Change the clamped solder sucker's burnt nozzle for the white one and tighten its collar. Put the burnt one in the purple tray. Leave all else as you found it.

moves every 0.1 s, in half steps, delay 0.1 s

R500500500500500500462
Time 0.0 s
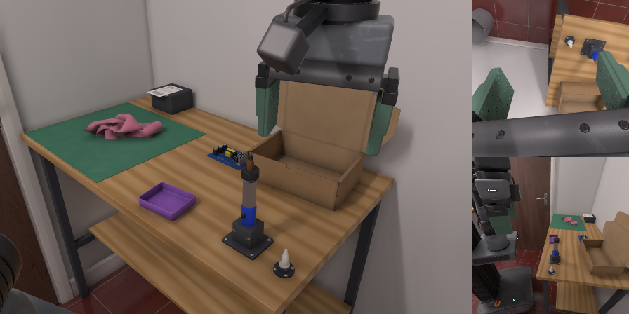C528 R519536333499600500407500536094e436500321

R497506510500510500500
R494514526500528500500
R490524544500554500500
R487530556501580498500
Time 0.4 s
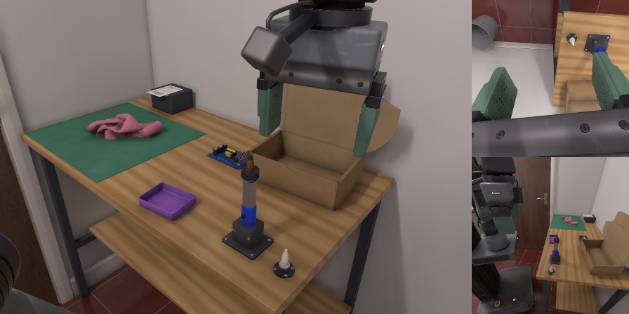C528 R518539338500600500416500554076e436500322

R486534562501598498500
R485534564500604500500
R486536562502604501500
R486536562502604501500
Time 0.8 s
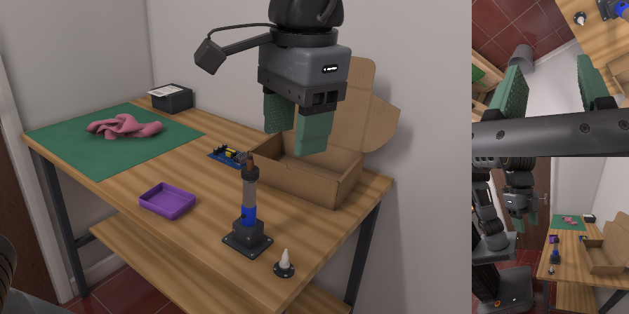C528 R515546352500600499474500597056e435500324

R486534562502604501500
R485534564500604500500
R483534563501604498500
R486534562503604499500
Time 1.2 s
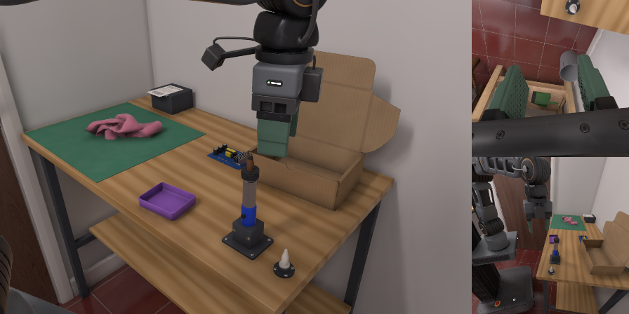C528 R512554365500600499547501588056e436500326

R486534562502604501500
R486536562502606501500
R485534564501606498500
R486534562502604501500
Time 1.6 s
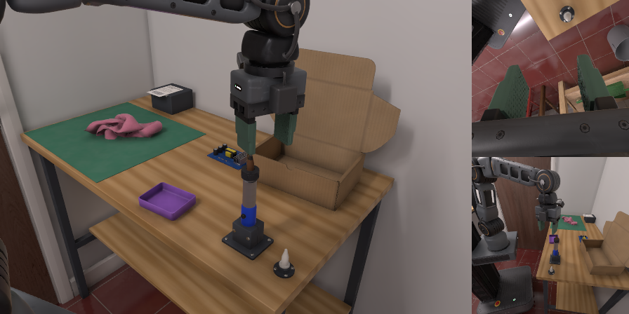C528 R508561378500600499595500531056e439501331

R486534562502604501500
R486534562502602501500
R487530556501588498500
R489526546500564500500
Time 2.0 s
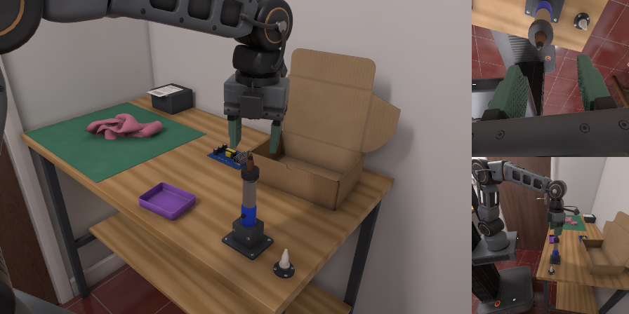C528 R505568391500600500592500461056e442503337

R493516528500538500500
R497506512
hold
hold
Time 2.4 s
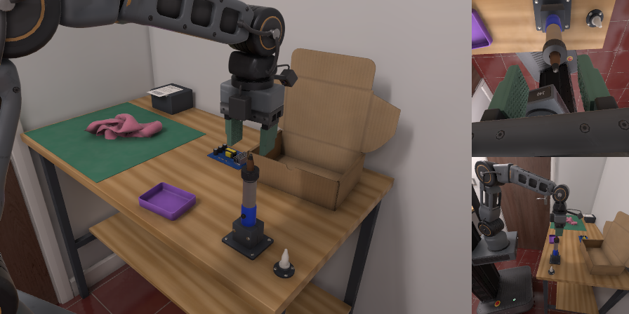C528 R504571395500600500584500446056e443504339

R500502500502500501488
R502512496
R502526492500502500500
R501544489500504500500
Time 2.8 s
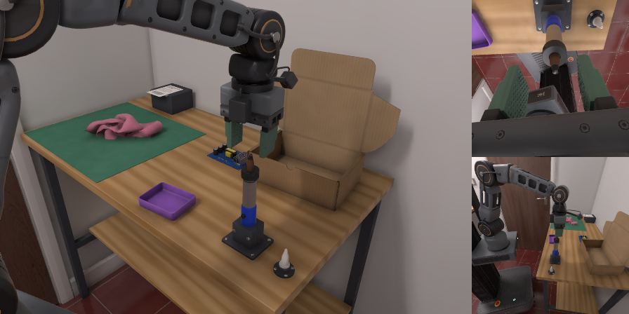C528 R505573394500600500584500445051e443504338

R500554491500504500500
R501548494
R501536498500502500500
R500520500
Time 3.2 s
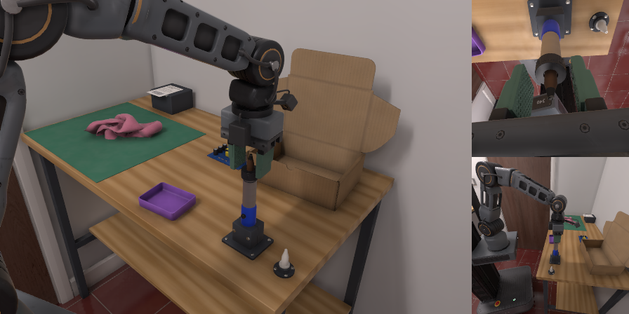C528 R505583393500600500583500444044e444505339

R500510500500500500460
R500502500501500498460
R500500500501500498460
R500500500500500500461
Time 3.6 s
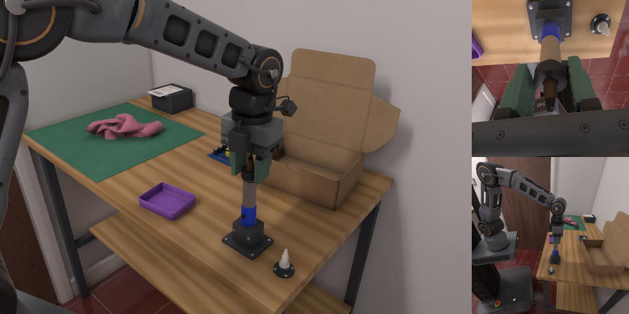C528 R505584393500600501582500443032e444505339

hold
hold
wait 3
R500500500500462500500
R500500500500422500500
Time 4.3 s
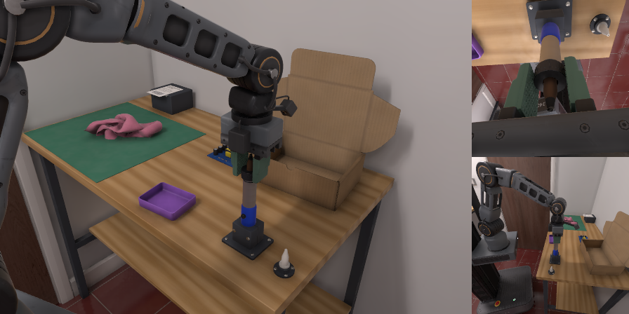C528 R505584393500600500588500452032e445505340

R500500500500396500500
R500500500498384499500
R500500500498378499500
R500500500498378499500
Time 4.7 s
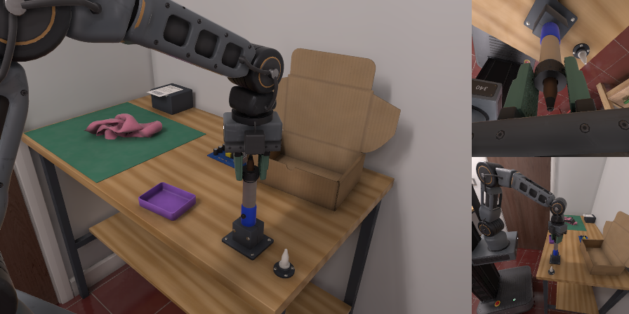C528 R505584393499600500595500531032e445505340

R500500500498378499500
R500500500498376499500
R500500500500376500500
R500500500500378500500
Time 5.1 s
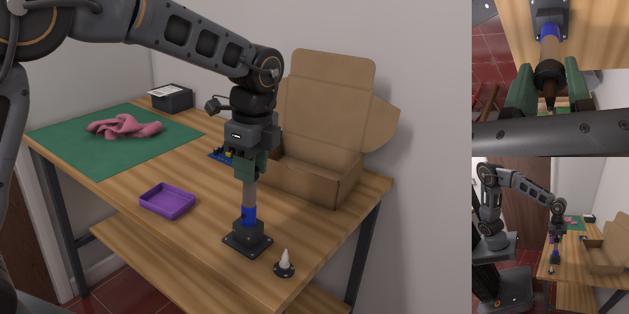C528 R505584393499600500535500594032e445505340

R500500500500378500500
R500500500500378500500
R500500500501376498500
R500500500501376498500
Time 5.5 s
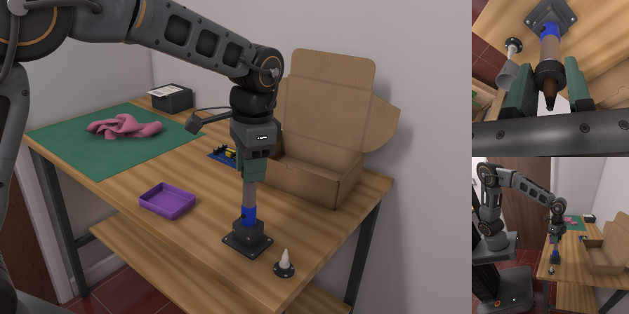C528 R505584393500600500449500586032e445505340

R500500500498378499500
R500500500498378499500
R500500500498376499500
R500500500499376497500
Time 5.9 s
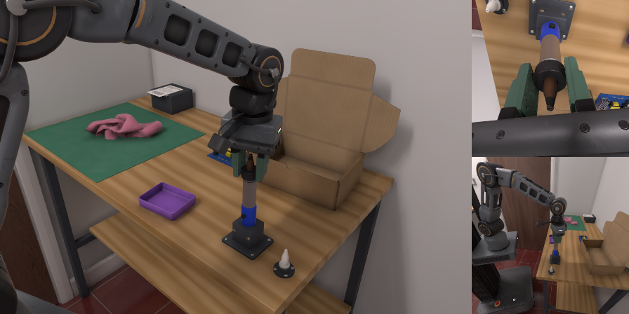C528 R505584393500600500401500514032e445505340

R500500500499378497500
R500500500499380497500
R500500500499390497500
R500500500501406498510
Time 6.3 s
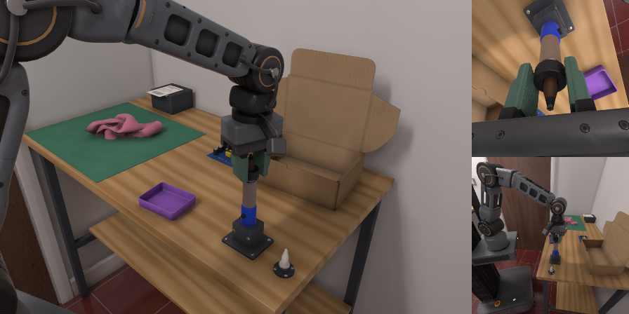C528 R505584393499600500425499434032e445505340

R500500500501444498509
R500500500501484498500
R500500500501528498500
R500500500501562498500
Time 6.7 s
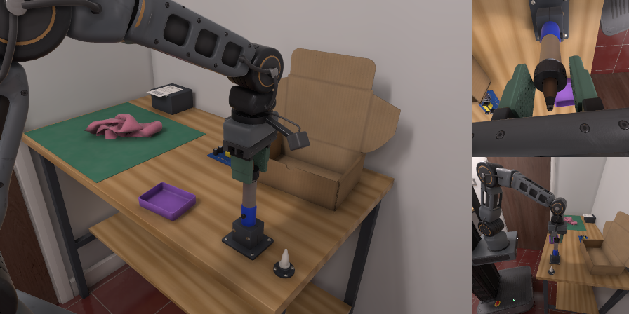C528 R504584393500600500437500423041e445505340

R500500500500592500500
R500500500500612500500
R502500501500622500500
R500500500500622500500
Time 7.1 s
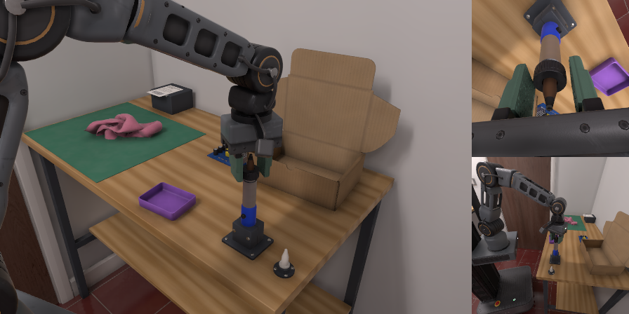C528 R505584393500600500401500488041e445505340

R500500500502622501500
R500500500502622501500
R500500500500624500500
R500500500500624500500
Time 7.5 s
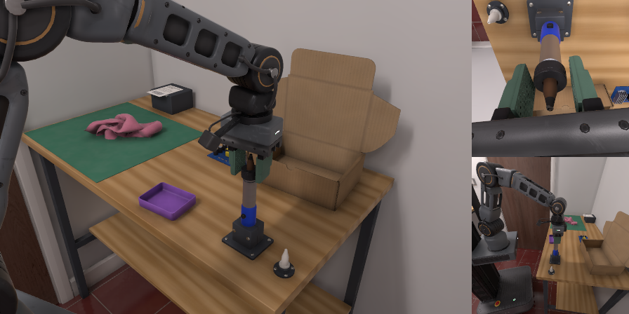C528 R505584393500600500429500570041e445505340

R500500500500622500500
R500500500502622501500
R500500500502622501500
R500500500500624500500
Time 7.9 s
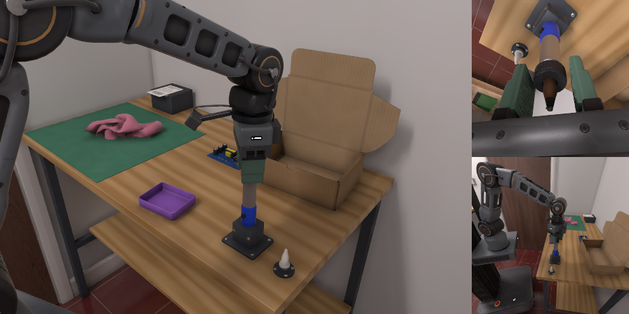C528 R505584393500600500510500600041e445505340

R500500500500624500500
R500500500500622500500
R500498500502622501500
R500498500502622501500
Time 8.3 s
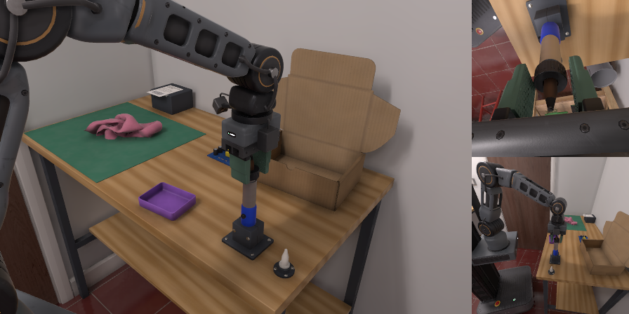C528 R505584393500600500584500554041e445505340

R500500500500622500500
R500502500500620500500
R500500500500604500500
R500500500500582500460
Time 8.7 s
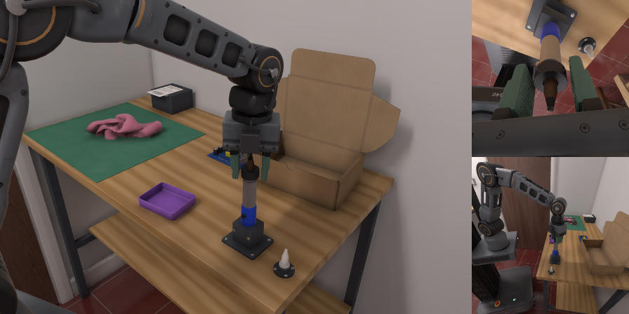C528 R505584393500600500596500473041e445505340

R500500500500546500500
hold
hold
hold
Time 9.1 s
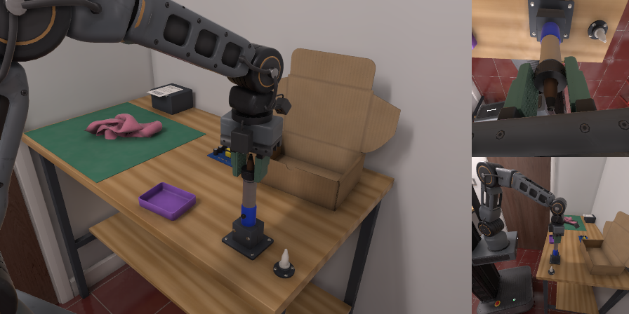C528 R505584393500600500589500454031e445505340

hold
hold
R500498500500462500500
R500498500500424500500
R500498500500396500500
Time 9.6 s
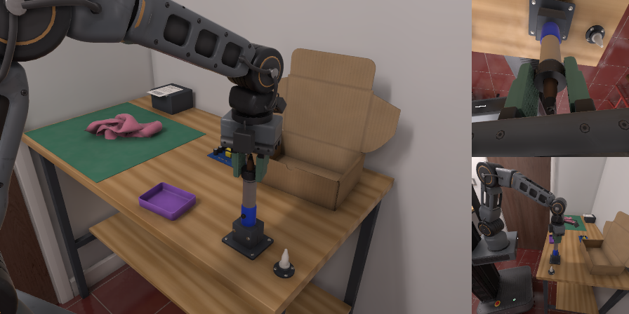C528 R505584393500600500598500480031e445505340

R500498500500384500500
R500498500500378500500
R500498500500378500500
R500498500500378500500
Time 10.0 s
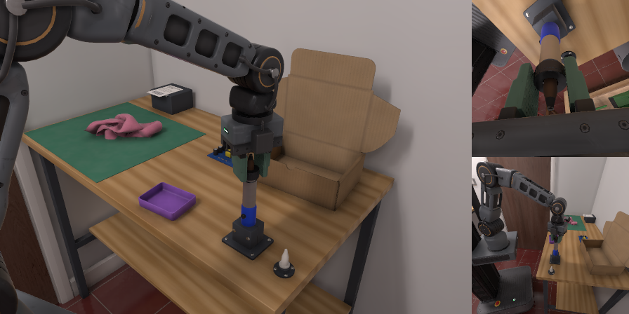C528 R505584393499600500579500561031e445505340

R500498500498378499500
R500498500498376499500
R500498500500376500500
R500498500501378498500
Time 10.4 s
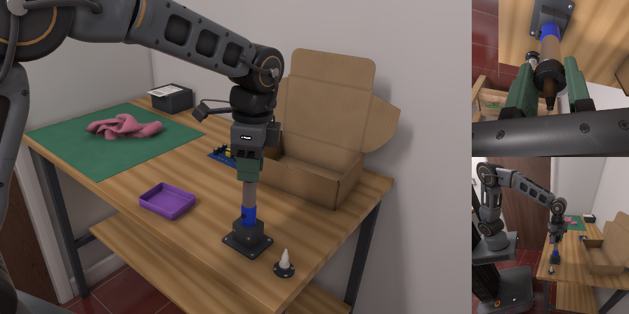C528 R505584393499600500490500599031e445505340

R500498500501378498500
R500498500499376497500
R500498500501376498500
R500498500501378498500
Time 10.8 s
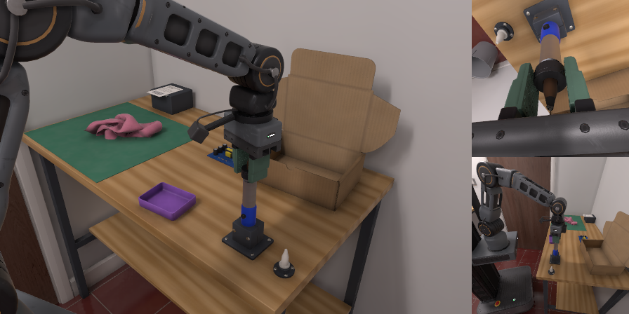C528 R505584393499600500423500563031e445505340

R500498500499378497500
R500498500499378497500
R500498500501376498500
R500498500501376498500
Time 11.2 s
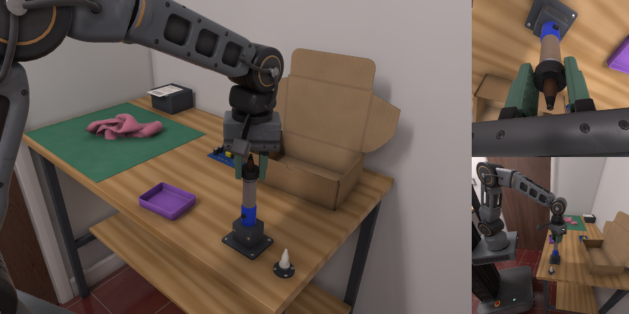C528 R505584393500600500402500479031e445505340

R500498500501378498500
R500498500501390498500
R500498500501408498510
R500498500501444498500
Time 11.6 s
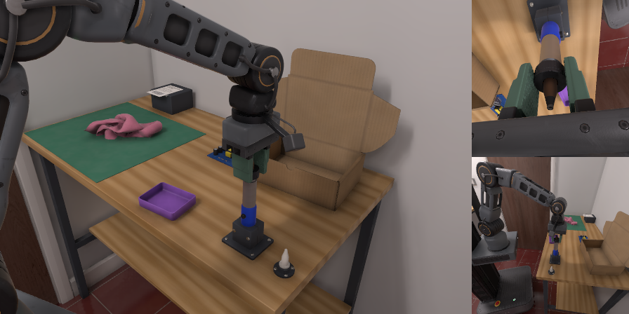C528 R505584393500600500446500416031e445505340

R500500500501484498500
R500500500501528498500
R500500500501562498500
R500500500500592500500
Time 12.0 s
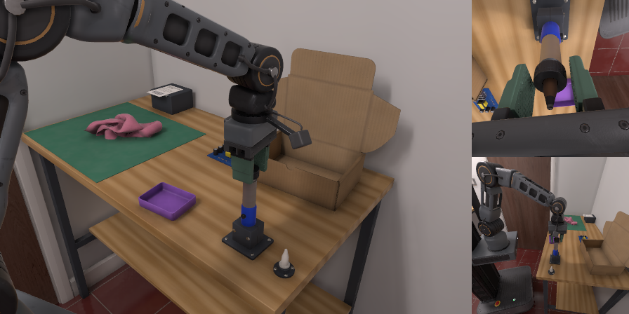C528 R505584393500600500436500423041e444505340

R500500500500612500500
R502500501500620500500
R500500500502622501500
R500500500502624501500
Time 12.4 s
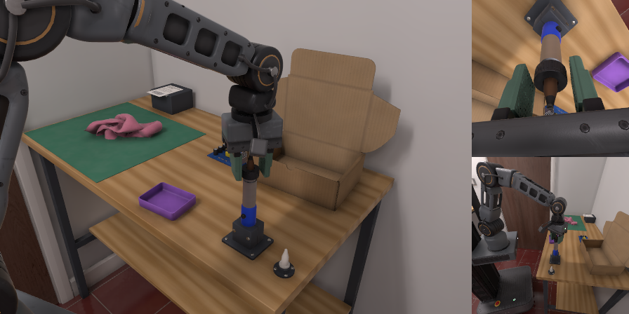C528 R505584393500600500400500508041e445505340

R500500500500624500500
R500500500500622500500
R500500500500622500500
R500498500502622501500
